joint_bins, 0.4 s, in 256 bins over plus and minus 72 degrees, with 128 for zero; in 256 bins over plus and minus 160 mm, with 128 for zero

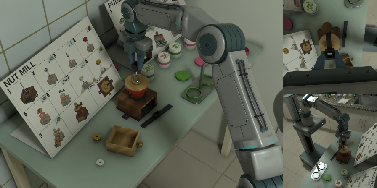R joints 26 48 28 63 -21 74 -99, 686 -134 217, 0 0 -100, -99 -15 0, 25. Torso joints 545. Camera -113 550 1095, 54 -47 -70, -67 -74 -1

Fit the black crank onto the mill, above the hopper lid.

128 129 128 128 128 128 127 1 128
